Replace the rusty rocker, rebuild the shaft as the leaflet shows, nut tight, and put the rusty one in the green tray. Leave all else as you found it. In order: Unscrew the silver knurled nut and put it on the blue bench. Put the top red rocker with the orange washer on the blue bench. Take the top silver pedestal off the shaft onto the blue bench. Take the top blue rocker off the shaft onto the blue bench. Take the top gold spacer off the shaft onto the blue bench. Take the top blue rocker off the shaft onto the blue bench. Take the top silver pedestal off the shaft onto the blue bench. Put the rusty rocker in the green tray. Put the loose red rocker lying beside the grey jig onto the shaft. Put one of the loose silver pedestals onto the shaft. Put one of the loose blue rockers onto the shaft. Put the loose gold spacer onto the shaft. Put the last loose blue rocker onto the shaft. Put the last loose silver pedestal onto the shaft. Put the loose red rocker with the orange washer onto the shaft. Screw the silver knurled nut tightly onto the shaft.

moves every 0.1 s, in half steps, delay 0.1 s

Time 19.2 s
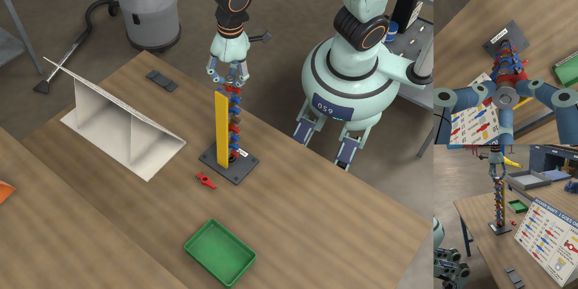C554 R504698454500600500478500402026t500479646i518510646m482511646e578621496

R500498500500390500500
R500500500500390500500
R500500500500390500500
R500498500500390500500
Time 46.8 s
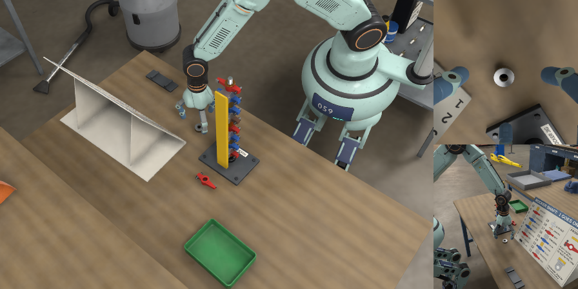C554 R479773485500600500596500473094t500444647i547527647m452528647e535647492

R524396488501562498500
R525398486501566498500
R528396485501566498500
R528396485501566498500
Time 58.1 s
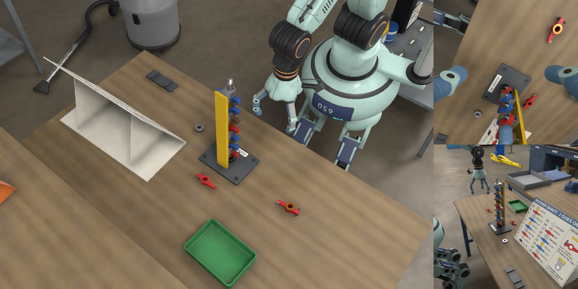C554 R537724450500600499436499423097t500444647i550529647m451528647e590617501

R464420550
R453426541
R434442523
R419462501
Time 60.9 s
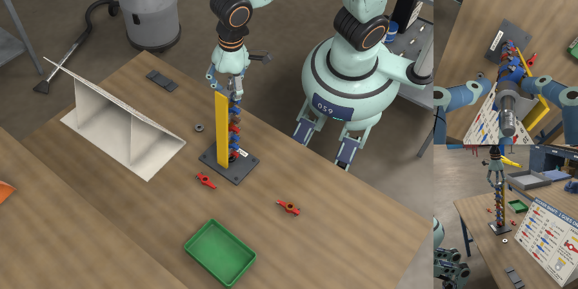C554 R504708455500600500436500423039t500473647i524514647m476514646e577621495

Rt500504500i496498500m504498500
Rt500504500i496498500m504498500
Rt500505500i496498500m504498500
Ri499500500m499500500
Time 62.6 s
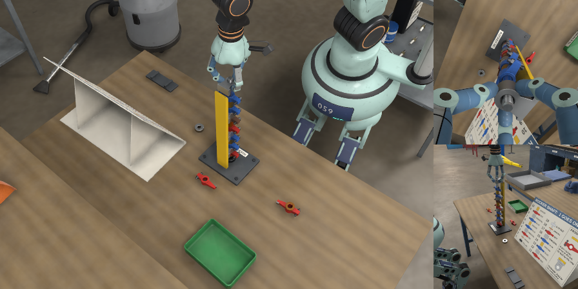C554 R504700455500600500436500423024t500482645i519510646m482510646e578621496

R498454499
R499472502t500508497i485494493m514495494
hold
hold
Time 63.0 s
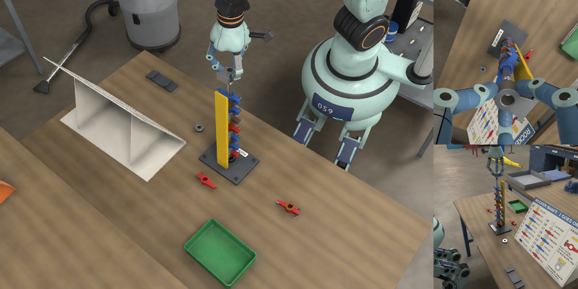C554 R504691455500600500436500423024t500482645i519510646m482510646e579620496

R501500498
R502498494
R515490478
R531484456
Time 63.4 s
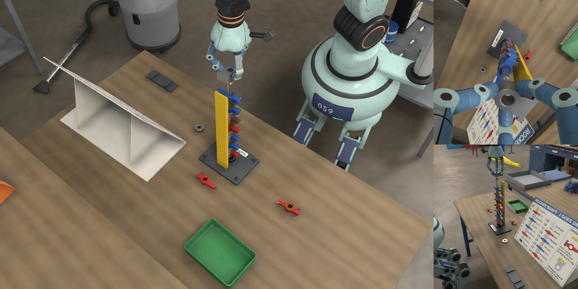C554 R504690454500600500436500423024t500482646i519510646m482510646e579620496

R544494434
R553516423
R549548427
R538576444
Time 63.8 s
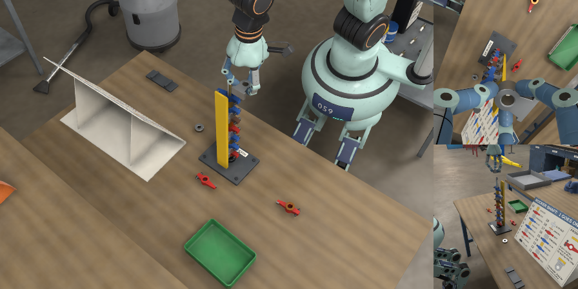C554 R515691439500600500436500423024t500482646i519510646m482510646e581620494

R525594465i485494493m515495493
R517606479
R513610484
R513608484
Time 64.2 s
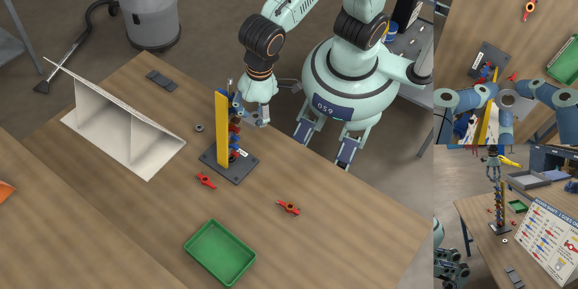C554 R520712432500600501436500423024t500482645i519510646m482511646e579622490

R512606486
R512608486
R511606485
R513608484
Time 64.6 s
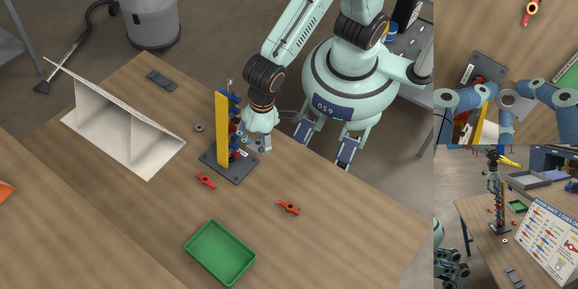C554 R522736428500600500436500423024t500482645i519510646m482511646e573626483

R513604484
R513608484
R510604487t500507497i484495493m515495493
R509602489
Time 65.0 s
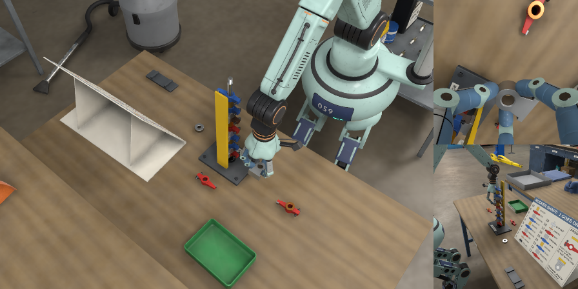C554 R525760425500600500436500423024t500482645i519510646m482511646e566635472

R507596492
R504588495
R503570497
R501552498
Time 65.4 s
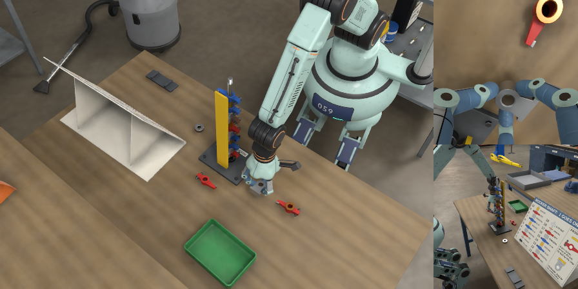C554 R526780423500600500436501423024t500482645i519511646m482511646e559646463

R500534500
R499518502
hold
R500506500
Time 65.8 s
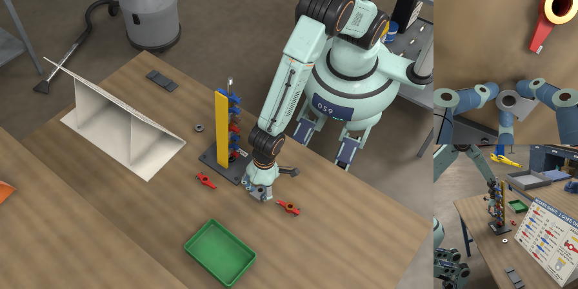C554 R526786423500600500436500423024t500483645i519511646m482511646e556651459

R500506500t500505498m515495493
hold
Rt500504499i488496495m512496495
R500506500500498500500t500501500i496499499m504499499
Rt500499500i501501500m499500500
Rt500497499i503502500m497502500
R500502500t500496499i504502500m496503500
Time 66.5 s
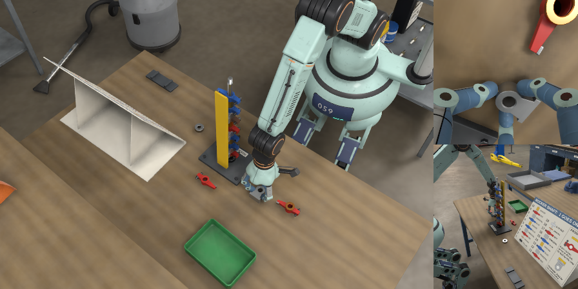C554 R526786423500600500437500423027t500481646i520512647m480512646e556651459

Rt500481501i515508500m485509500
R500494500t500471501i523513500m476513500
R501468503t500469501i525514500m475514500
R502440505
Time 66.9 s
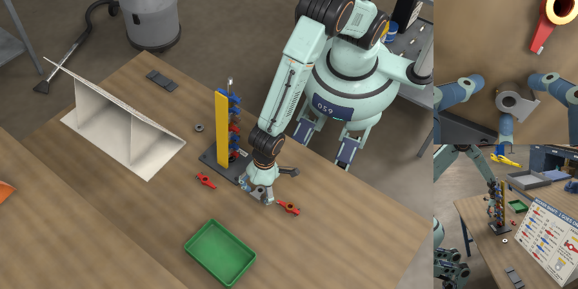C554 R526785423500600500437500423068t500458646i536521647m464521647e556651459

R507422520t500490500
R510414534
R515412547
R520412556
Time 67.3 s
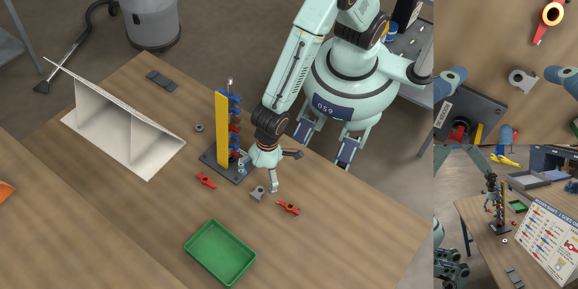C554 R528768428500600499437499423096t500444646i549528647m452528646e562640468

R521414559m499500500
R519414560
R520414558
R521412560
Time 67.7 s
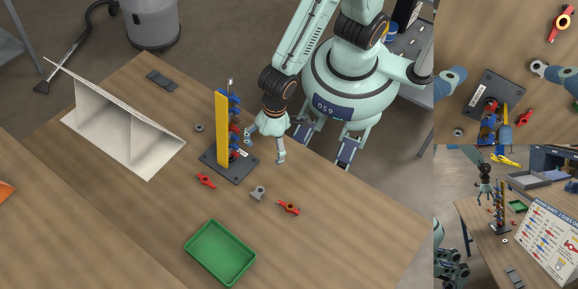C554 R532749441499600499437499422097t500443647i549528647m451528646e573626483

R521412560
R520416558
R521414559
R519412560
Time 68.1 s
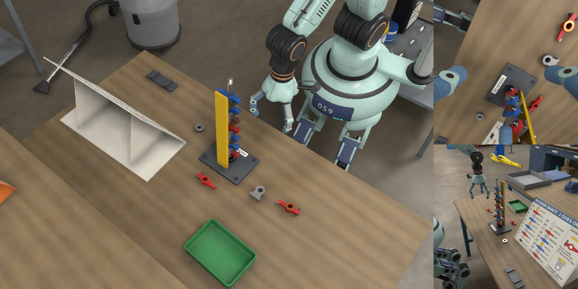C554 R537730454499600499437499423097t500443647i549528647m451528646e588618499

R512414559
R502416553
R474428537
R443446518
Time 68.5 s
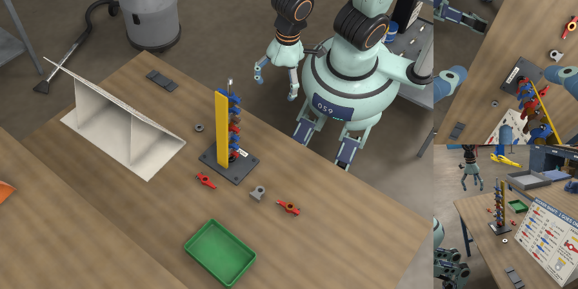C554 R538712466499600499437499423097t500443646i549528647m451528646e603615511

R422470496
R415492480
R414504473
R417506475
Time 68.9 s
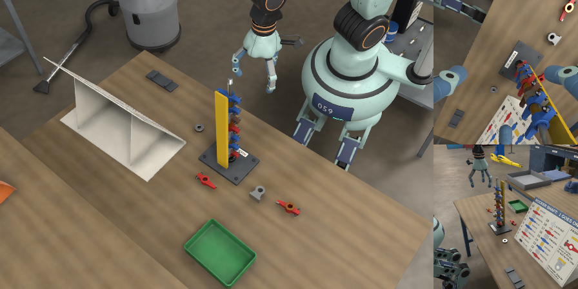C554 R522706465501600500437500423097t500443646i549528647m451528646e596616505

R426504476
R439504479
R462504487
hold
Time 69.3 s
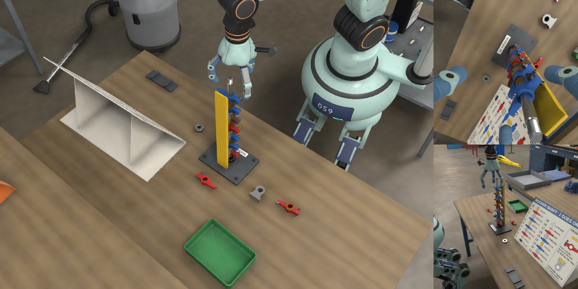C554 R507707460501600500437501423097t500443646i549528647m451528646e582619498

hold
hold
R500512500500502500500t500501500i499500500m501499500
R500524500t500505500i494497500m506497500
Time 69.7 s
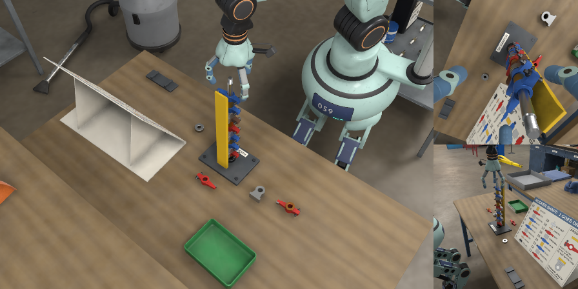C554 R507707460500600500437500423097t500443646i549528647m451528646e580620497

R500528500500502500500t500501500i499500500m501500500
R502524501t500505500i494497500m506497500
R502514501t500499500i501500500m499501500
hold
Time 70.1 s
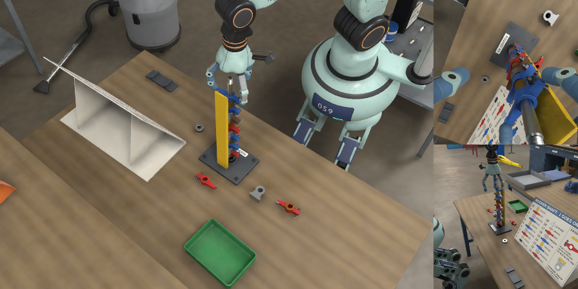C554 R507713460500600500436500423089t500447647i545526647m455526646e579620496

Rt500498500
hold
Rt500505500i496498500m504497500
hold
Rt500505500i496498500m504497500
Rt500501500i499499500m501499500
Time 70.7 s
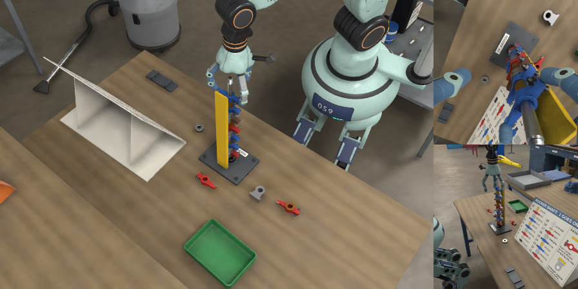C554 R507713460500600500436500423086t500449647i544525647m455525646e579620496

Rt500503500i494497500m506497500
Rt500507499i490494499m510495499
Rt500508499i488494498m512494498
hold
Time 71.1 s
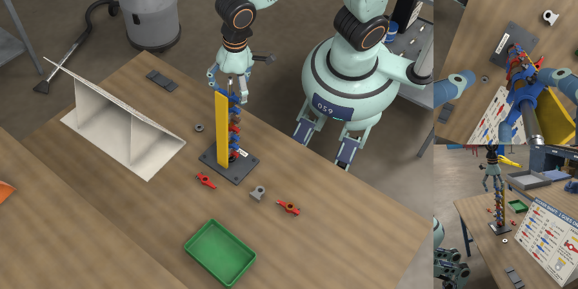C554 R507713460500600500436500423079t500455646i543524647m457524647e579620496

Rt500497501i498500500m503500500
Rt500495501i498501500
Ri497501500m504501501
Ri496500500
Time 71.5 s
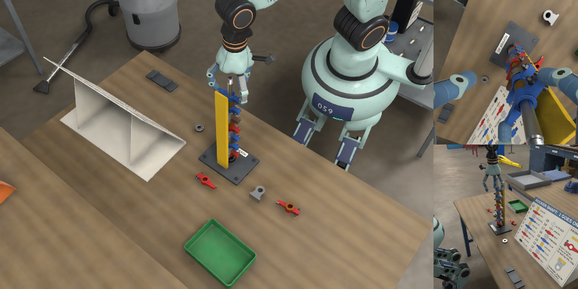C554 R507713460500600500436500424080t500454647i543524647m456524647e579620496

Ri495499500m505500500
Rm506499500
R498496499i494499500
R498490499500498500500m507499499
R498476499i493499500
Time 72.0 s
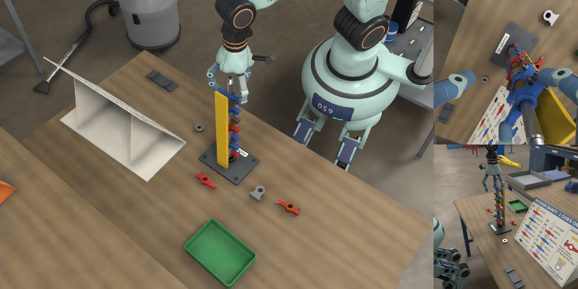C554 R507713460500600500436500424081t500453647i543524647m457524647e579620496

R498462499m508499499
R500454500i492498499
R500450500m508499499
R498450499i491498499
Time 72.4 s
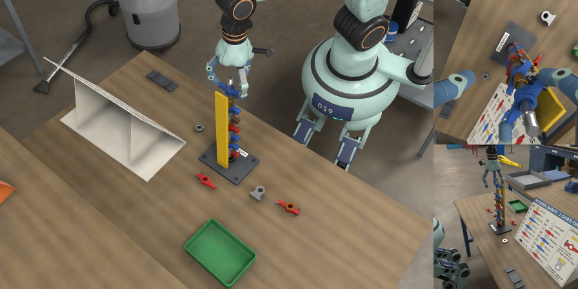C554 R506706460500600500436500423081t500453647i543524647m457524647e581620497

R498448499m509499499
R500448500i491498499
R500454500i490498499
R500474500m510498499
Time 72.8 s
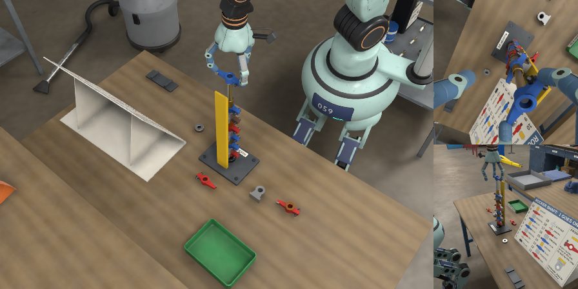C554 R506694460500600500436500423080t500453647i543524647m457524647e583619498

Ri489499499
hold
R500500500i488498499m511498499
R498498504
R497490523i488498498
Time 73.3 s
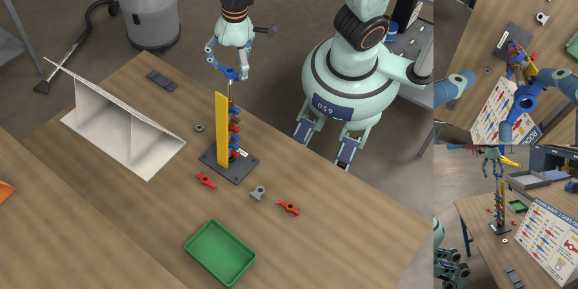C554 R506691460500600500436500423080t500453647i543524647m457524647e583619499

R494484547i487498498m512498499
R490502572
R490532582
R493564569i487498498m513498498
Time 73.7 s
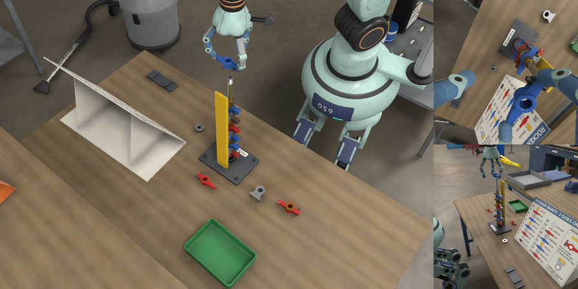C554 R505690469500600500436500423080t500453647i542523647m457524647e585618500

R496586546
R499600530i486499498m514497498
R500602522
R501602518m515497498
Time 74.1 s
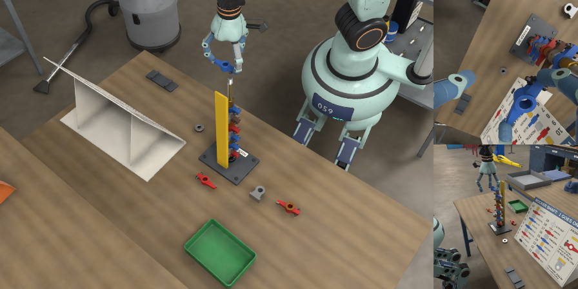C554 R504708480501600500436500423080t500453647i542523646m457524647e583618501

R503604519
R501602518i485498498
R501600518m516497498
R501602520
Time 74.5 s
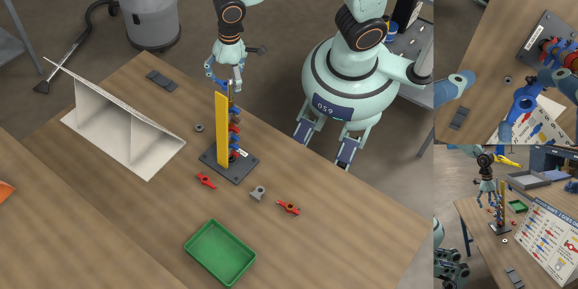C554 R504731484501600500436500423080t500453647i542524646m457524647e574621499

R501602520
R502604520i484498498m517497498
R501600518
R500598515m518497498
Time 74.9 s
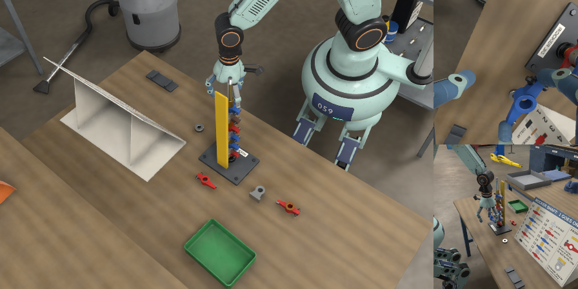C554 R504753488501600500436500423080t500453647i542524646m457524647e561627496

R501596513
R503590510i483498498
R502582505
R501564503m519497497
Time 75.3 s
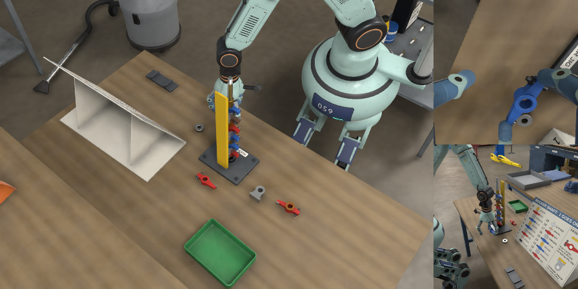C554 R504774491501600500436500423080t500453647i542524646m458524647e546637494

R499546502i482498498
R500530500
R500518500
Ri481497498m519498497
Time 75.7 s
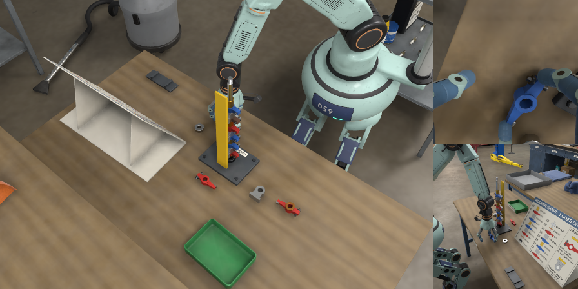C554 R504786492500600500436500423080t500453647i542524647m458523647e539644492

Rm519498497
hold
Ri480497497m520498497
Rt500493500i485500499m514501499
R503502503t500487500i492504500m507506500
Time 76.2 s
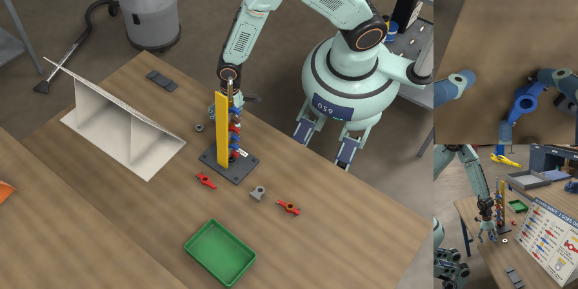C554 R504786492500600499436500423079t500453647i543524647m458523646e538644492

R505502504i494505500m505507500
R504502506i496505500m503507500
R504500506i497504500m502505500
Ri499503500m501504500
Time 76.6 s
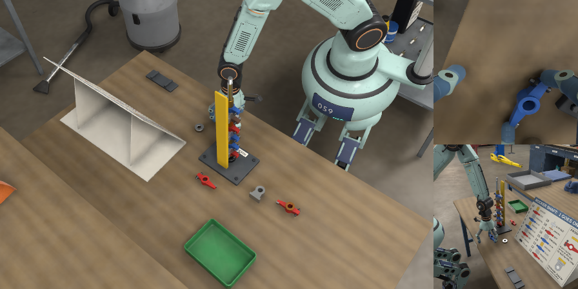C554 R504786492500600499436499423092t500441647i543529647m457529647e538644492

R502500501i500503500m500504500
Ri501503500m499503500
Ri502502500m497500500
Ri502502500m496499500
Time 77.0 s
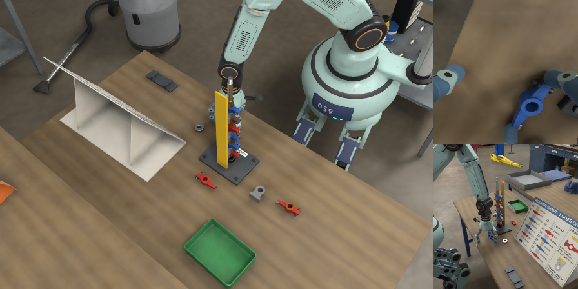C554 R505786493500600499436500423097t500440647i544532647m456534647e538644492

Ri505498500m494497500
Ri506497500m494497500
hold
hold
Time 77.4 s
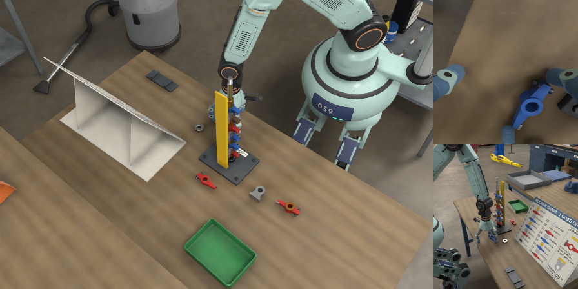C554 R505786493500600500436500423101t500440647i549531647m450531647e538644492

hold
R500470500t500502500
R501436498t500506500i496497500m505497500
R503414493t500502500i498498500m502498500
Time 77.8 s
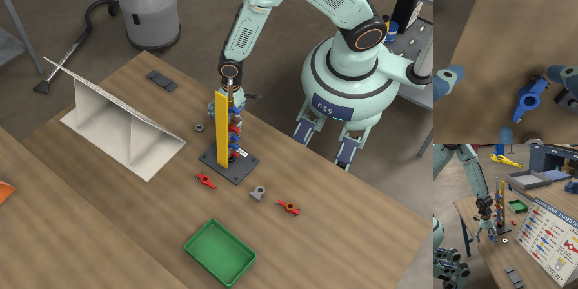C554 R505782493500600500436500423102t500441647i551530647m449530647e540642493

R504402484t500503500i497498500m504497500
R505396478t500497500i501500500m500499500
R504394474t500502500i496497500m505497500
R505394472t500499500i501500500m499501500
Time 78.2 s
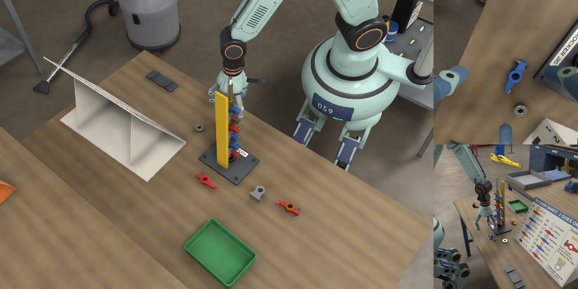C554 R506761489500600500436500423096t500443647i549528647m452528647e556630495

R505392472
R505392472
R505396472
R504398469
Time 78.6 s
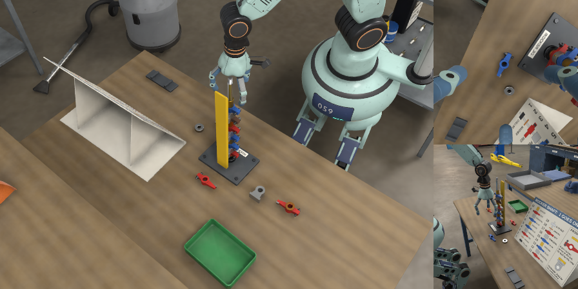C554 R507737483499600500436500423097t500443647i549528647m451528647e573622498

R503398467
R500408452
R494424437
R487448421
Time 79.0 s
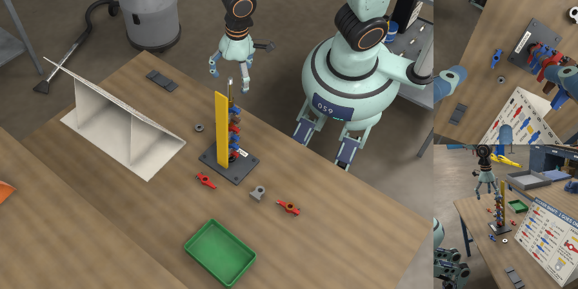C554 R508716475499600500436500423097t500443647i549528647m451528647e583619500

R481472414
R481492421
R484502433
R491504459
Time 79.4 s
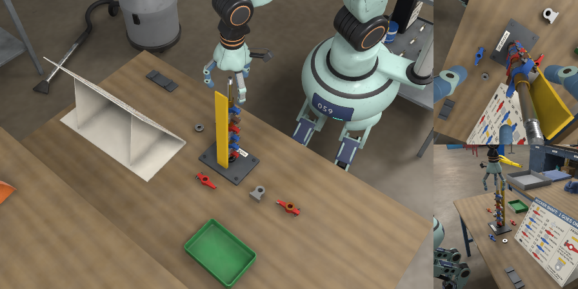C554 R505710458500600501436501423097t500443647i549528647m451528647e578621496

hold
hold
hold
R500510500t500506500i495498500m505497500
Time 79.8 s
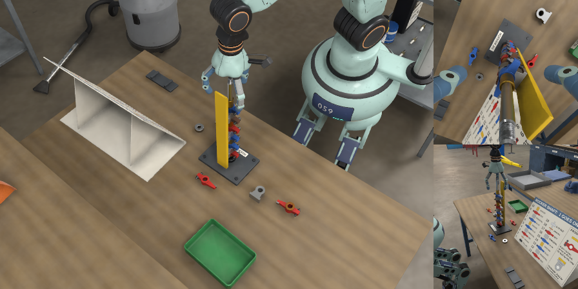C554 R504711455500600500436500423097t500443647i549528647m451528647e576622494

R500518500t500512500i490495500m510494500
R500520500i490495500m510494500
R500518500t500510500i490494500m510494500
R500518500t500511500i490494500m510494500
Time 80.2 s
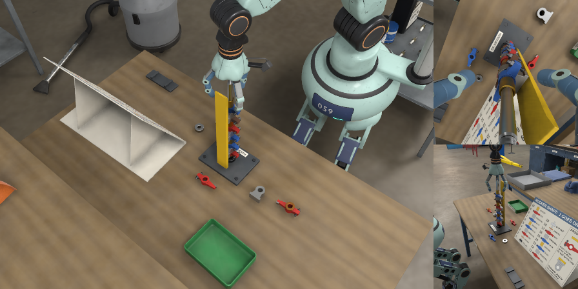C554 R504714455500600500436500423077t500454647i541524647m460523647e575622494

R500516500t500512500i489494500m511494500
Rt500512500i489494500m511494500
R500502500t500505500i495497500m504497500
Rt500505499i494496498m506496498
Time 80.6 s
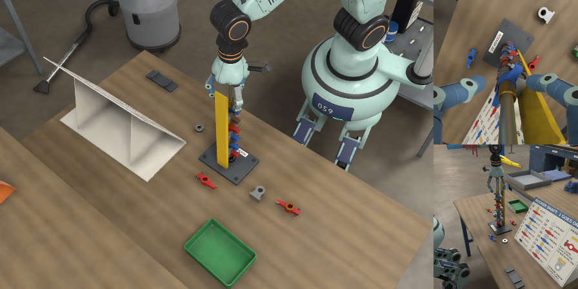C554 R504717455500600500436500423049t500468647i529517647m472517647e574622493

Rt500505500i495497500m504497500
Rt500503499i496497499m504498499
Rt500504500i497498500m503498500
Rt500505500i496498500m504498500
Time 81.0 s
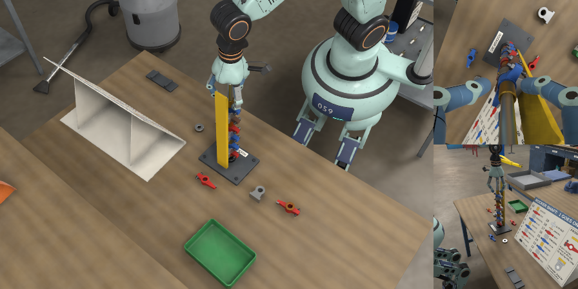C554 R504717455500600500436500423039t500472646i524514646m476514646e574622493

Rt500504500
Rt500504500i496498500m503498500
Rt500504500i496498500m504498500
Rt500504500i496498500
